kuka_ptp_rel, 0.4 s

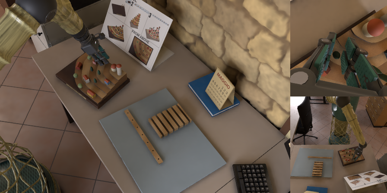R joints 117 -13 33 89 -78 -45 121, 783 131 93, 37 -21 -91, -51 -86 0, 22. Torso joints 649. Base. Camera 427 -886 1217, 30 51 -81, 86 -51 0

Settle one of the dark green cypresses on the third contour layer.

PTP_REL {A1 0.57, A2 0.18, A3 0.23, A4 0.29, A5 0.37, A6 -0.16, A7 -0.32}
